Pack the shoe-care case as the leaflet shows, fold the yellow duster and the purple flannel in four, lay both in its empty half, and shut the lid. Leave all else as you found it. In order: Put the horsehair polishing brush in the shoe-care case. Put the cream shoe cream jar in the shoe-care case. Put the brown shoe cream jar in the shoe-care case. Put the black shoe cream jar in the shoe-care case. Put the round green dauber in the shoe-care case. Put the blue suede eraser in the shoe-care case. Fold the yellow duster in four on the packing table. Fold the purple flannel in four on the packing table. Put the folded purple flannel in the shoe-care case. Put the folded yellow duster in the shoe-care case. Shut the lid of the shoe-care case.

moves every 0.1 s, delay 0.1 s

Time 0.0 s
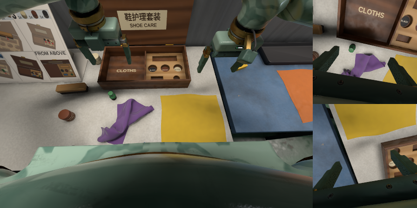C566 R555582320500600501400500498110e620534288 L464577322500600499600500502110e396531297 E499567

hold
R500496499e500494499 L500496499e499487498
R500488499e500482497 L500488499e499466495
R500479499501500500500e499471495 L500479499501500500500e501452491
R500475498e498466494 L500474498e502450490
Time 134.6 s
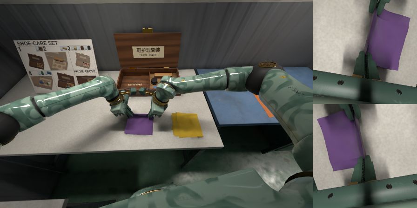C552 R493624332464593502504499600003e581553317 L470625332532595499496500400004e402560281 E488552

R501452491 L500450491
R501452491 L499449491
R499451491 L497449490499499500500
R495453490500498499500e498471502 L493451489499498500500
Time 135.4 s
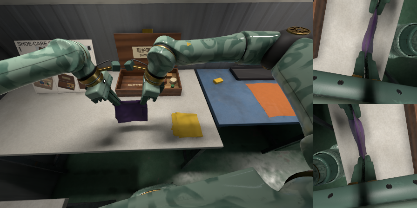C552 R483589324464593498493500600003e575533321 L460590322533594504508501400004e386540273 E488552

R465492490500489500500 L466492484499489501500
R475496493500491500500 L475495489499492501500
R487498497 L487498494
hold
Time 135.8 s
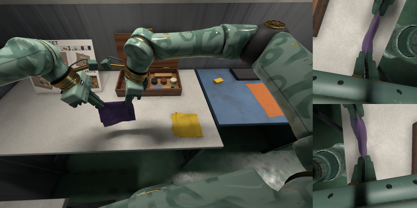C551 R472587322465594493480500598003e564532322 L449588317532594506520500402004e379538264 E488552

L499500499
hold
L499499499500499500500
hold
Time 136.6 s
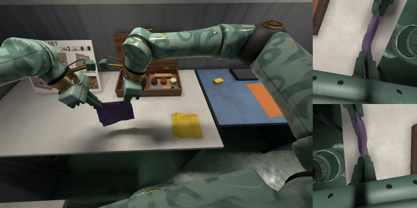C552 R472587322465593493480499598003e563532322 L449588317532594506520500402004e378538263 E488552

B512501494
L500500500 B515501493
B517502493
B519502492
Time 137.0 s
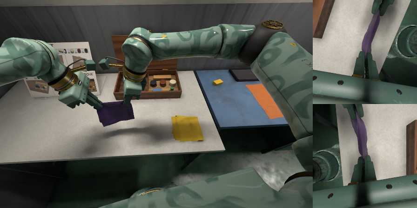C551 R472587322465593493480499598003e563532322 L449588317532595506520500402004e378538263 E488552

B520502490
B522502490
B524503489
B525503489
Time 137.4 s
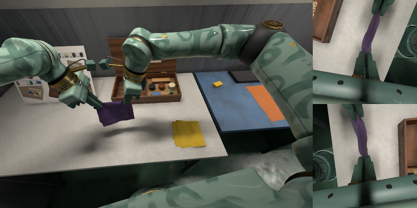C551 R472587322465593493480499598003e563532322 L449588317532595506520500402004e378538264 E488552

B526503488
B526503488
B526503488
B527502488
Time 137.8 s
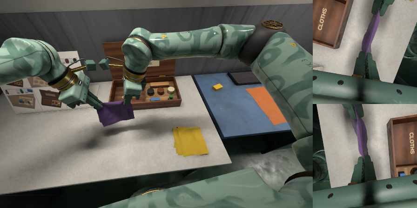C552 R472587322465593493480500598003e563532322 L449588317532595506520500402004e378538263 E488552

B527502488
B526503488
B525503489
B524503489
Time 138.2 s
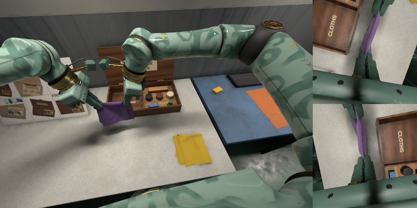C552 R472587322465593493480500598003e563532322 L449588317532594506520500402004e378538263 E488552

B523502490
B522502490
B520502491
B518502491
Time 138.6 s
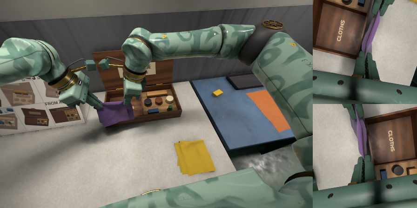C552 R472587322465593493480500598003e563532321 L449588317532595506520500402004e378538263 E488552

B516502493
B514502494
B512501495
B509501496
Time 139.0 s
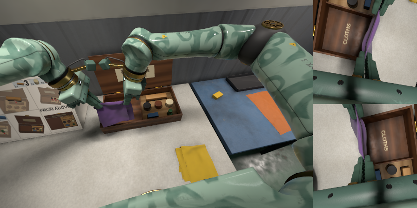C552 R472587322465593493480500598003e563532322 L449588317532594506520500402004e378538263 E488552

B506501497
B503500498
hold
hold
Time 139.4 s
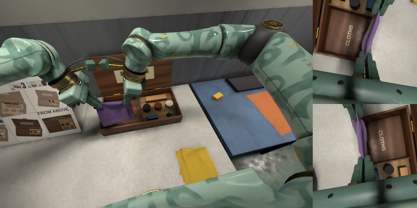C552 R472587322465593493480500598003e563532322 L449588317532594506520500402004e378538263 E488552

hold
hold
hold
hold
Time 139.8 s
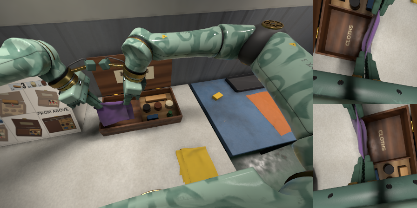C552 R472587322465593493480500598003e563532322 L449588317532594506520500402004e378538263 E488552

R500499500 L499499500
L498499501
R500500500500499500500
R500500500
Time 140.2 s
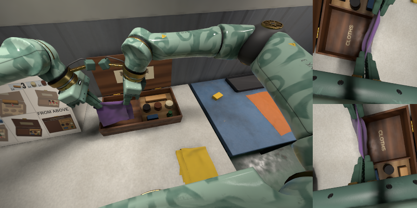C552 R472587322465593493480500598003e563532322 L449588317532594506520500402004e378538263 E488552

hold
hold
hold
hold
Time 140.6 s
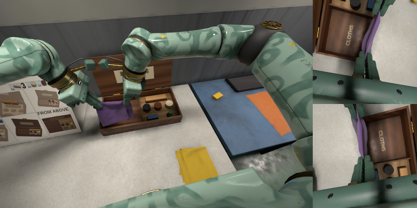C552 R472587322465593493479500598003e563532322 L449588317532594506520500402004e378538263 E488552

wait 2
R501505509 L500506508
R501512518 L500513516
R501524518 L500524517501500501500
R501533512 L499533513501500501500
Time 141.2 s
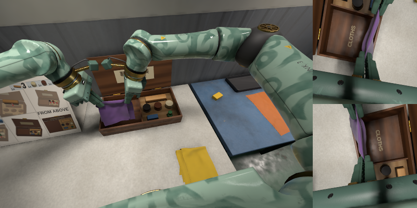C552 R472592327465593493479500598003e562535322 L449593322532595506520500402004e380541266 E488552

R500539506 L499539507
R500540505 L498540505
R498538510 L497538510
R497534516 L495534516
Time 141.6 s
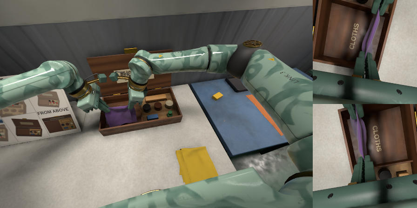C551 R471609331465593493479500598003e560545322 L448609326532595506520500402004e383550268 E488552

R496529521 L495529521
R496525522 L494524522
R496522523 L494521523
R496521523 L494521523
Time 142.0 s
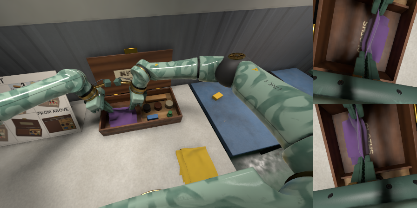C552 R469620340465593492479500598003e555552320 L446620335532594506520500402004e388556272 E488552

R496522524 L494522523
R496521523 L494521522
R496518520 L495518520
R497515516 L496515516
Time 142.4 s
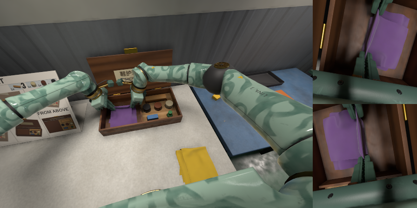C552 R468629349465593492479500598003e547557318 L445629344532594506520500402004e396561276 E488552

R499509509 L497508509
R500503503 L498503503
L499500500
hold
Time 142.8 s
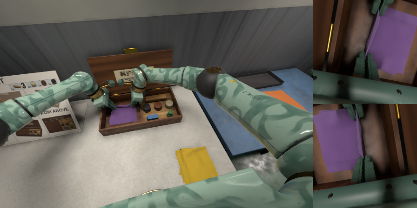C551 R467631351465593493479500598003e544559317 L444631347532594507520500402004e398563278 E488552

R501499501500500500525 L499499500500500501524
R500497503 L499496502
R499493504 L499491504
R499484502 L500481503
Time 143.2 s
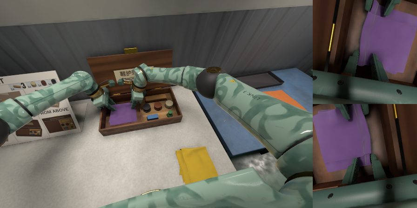C552 R467630352465593493479500598028e543558317 L444630347531595507520501402028e398562278 E488552

R500476500 L502470499
R500469498 L509463494
R500467498 L517463489e491478500
R500472499 L526474483
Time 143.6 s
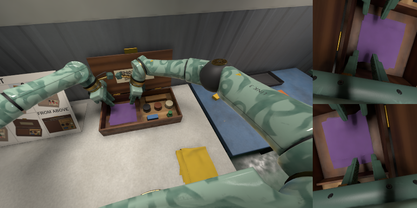C552 R467618352465593493480499598028e546551319 L447616345531595507520501402028e395555278 E488552

R501481499 L532488479499499499500
R500490499 L529497482
R500496499 L521499487
L510499493500500500500
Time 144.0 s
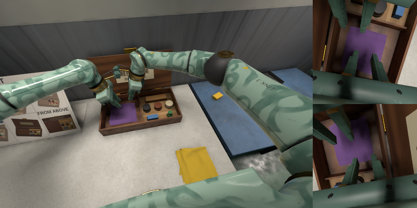C552 R467613352465593493479500598028e547548320 L458613338531595507522500402028e395553279 E488552

hold
hold
hold
L501500500
hold
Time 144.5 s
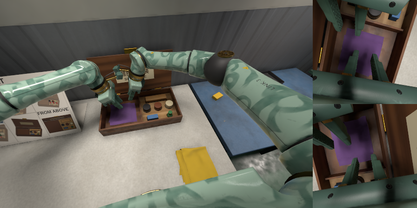C552 R467613352465593493479500598028e547548320 L459613338531595507522500402028e395553279 E488552

hold
hold
L500499499 B496499495
B485496481
B472493463
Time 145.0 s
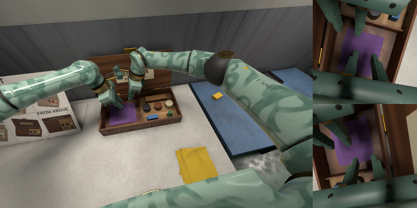C552 R467614352465593493479500598028e550548317 L459614337532595507521500402028e397553278 E488552

R504497497 B463491451
B461490449
B468492457
B481495475
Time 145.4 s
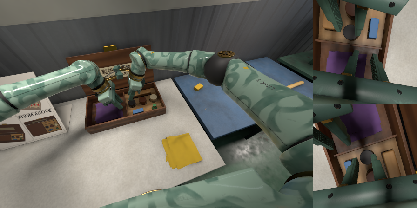C551 R467613352465593493479500598028e549548319 L459613338531595507521500402028e395553279 E488552

hold
hold
hold
hold
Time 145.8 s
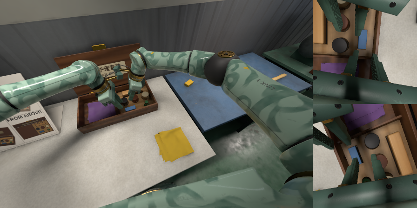C552 R467613352465593493479500598028e548548319 L459613338531595507521500402028e395553278 E488552

hold
hold
R501500499500500500504 L501500499500500500504
R510500494 L508500495
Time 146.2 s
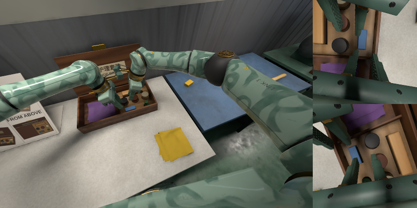C552 R467613352465593493479500598028e548548320 L459613338531595507522500402029e395553279 E488552

R521500488 L518500489
R533501482500499500500 L529502482500499500500
R542502476 L537503478
R547503473499498500500 L541503475500499500500
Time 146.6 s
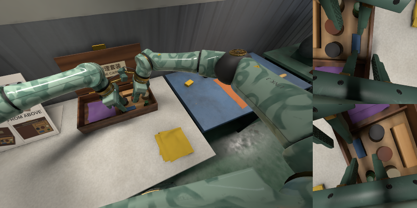C552 R477614347465593493479499598032e564547321 L467614332531595507522500403032e397553280 E488552

R549502471 L543503473500499500500
R549502471 L543503473500498500500
R549503471499498499500 L544503472
R549503471 L545503472500499499500
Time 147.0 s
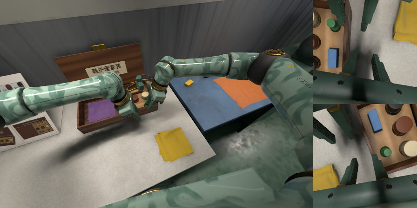C552 R497615335465593493477499597032e586546317 L485616321531595508525500403032e405554285 E488552

R549502471499498500500 L543505473500499499500
R549503471 L536513477
R548504472 L528521482500499500500
R544511474499498499500 L517523489
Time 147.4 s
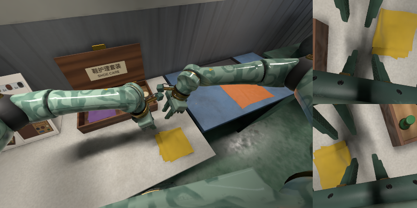C552 R517616324465593492475499597032e606546307 L502620311531595508526500403032e415559289 E488552

R536519479 L506519496
R522523487 L500511499
R510521494
R503512498 L500500500
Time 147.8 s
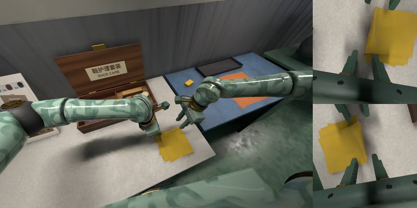C551 R530624316465593491474500597032e613548300 L504626309531595509526500404032e417562288 E488552

R500504499
hold
hold
R499506497501497500500 L502506496500497500500
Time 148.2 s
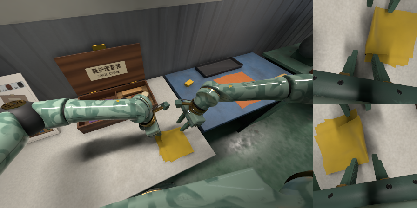C552 R530626316466593490474500596032e613549300 L505626309531595509526500404032e417563288 E488552

R498512495501494500500 L505512493500494500500
R498515494500494500500 L505515493500494500500
R499515495500495500500 L503515494500496500500
R499514497 L502514497
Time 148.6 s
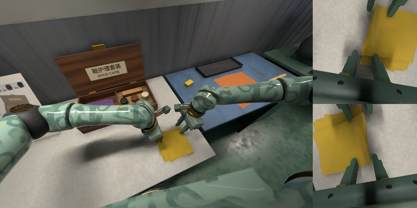C552 R529632314467593488466500594032e611551301 L506632307530595511533500406032e419567287 E488552

R500512499 L501512498500499500500
L500507499
R500502499
hold
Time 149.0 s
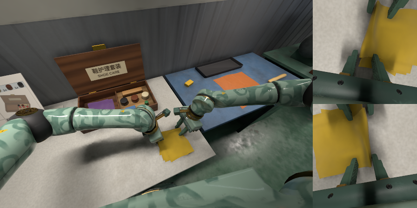C551 R529635314467593488465500594032e610553302 L507635307531595511534500406032e420568287 E488552

L499503499500500500500
hold
R500501499500500500490 L500503499500500500468
R500502499500500500490
R500502500500500500490 L500502500
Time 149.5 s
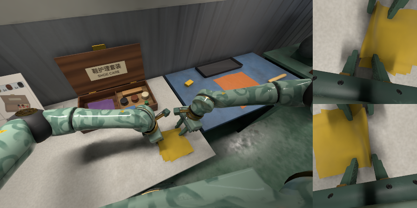C551 R529635314467593488465500594022e610553302 L507635306531594511535499406017e420569287 E488552

R500502500500500500490 L499502500
R500502500500500500493
R501502500500500500493
L499502500
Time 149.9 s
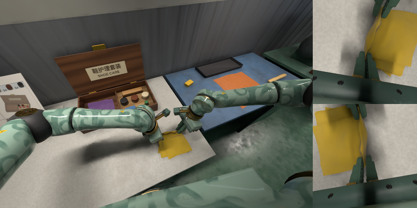C551 R529635314466593488465500594005e610553302 L507635307531594511534500406003e420569287 E488552

R501501500
L499501500
R500497500 L499497500
R501494500500500500490 L499494500
R501495500
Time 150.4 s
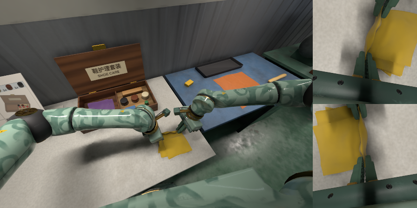C552 R529634314466593488465500594004e611552301 L507634306531594511534500406003e420568287 E488552

hold
R500499500
hold
R500498500 L499497499
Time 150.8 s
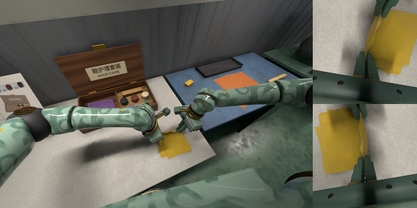C552 R529633314466593488465500594004e611552301 L507633306531594511534500406003e420568287 E488552

R501491498 L500490498
R502481497 L501481497
R503470495e507483497 L502471495
R503463493500500499500 L502463493
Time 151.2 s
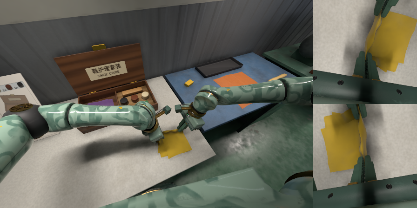C552 R530626313466593488465499594004e613548300 L507626305531594511535500406003e419563288 E488552

R503459493 L502459492
R503457493 L502457492
R503457493 L503456493
R503457493 L503456492
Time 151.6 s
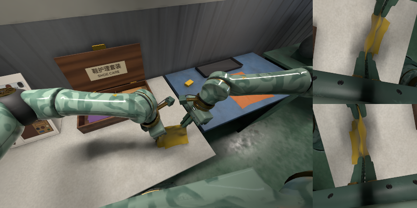C552 R531608310466593488466499594004e617541297 L508608302531594511535500406003e419551292 E488552

R503458493499500499500 L503458492
R503461493 L503461493
R503469494 L502470495
R502478496 L501479496
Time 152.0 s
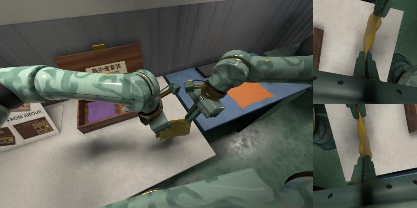C551 R532592307467593488466500594004e620535295 L509593300531595511534500406003e420539294 E488552

R501489498 L500489498
hold
hold
R500500500
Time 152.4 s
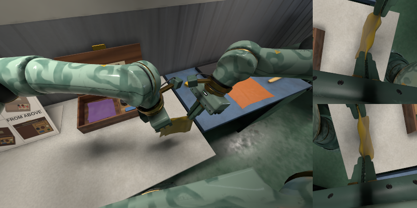C552 R532590307467593488466500594004e620534294 L509590299531595511534500406003e420536294 E488552

hold
B501500501
B505501506
R500500500 B510503514
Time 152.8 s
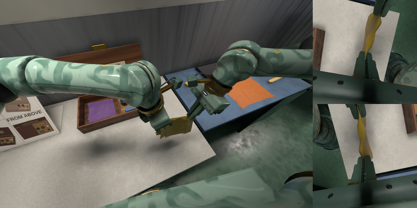C551 R532590307466593488466500594004e620534295 L509590299530595511534500406003e419536294 E488552

B516505521
B520507527
B523508530
B524508532
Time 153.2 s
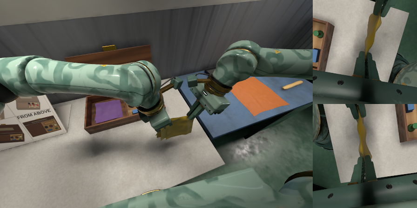C552 R532590307467593488466500594004e620534294 L509590299531595511534500406003e420536293 E488552

B524507531
B521507528
B517506522
B512504516
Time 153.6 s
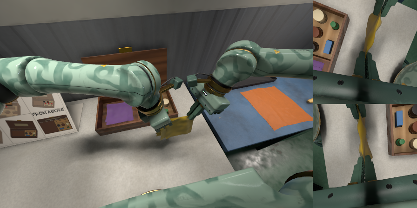C552 R532590307467593487466500594004e620534294 L509590299531595511534500406003e420536293 E488552

hold
hold
hold
hold
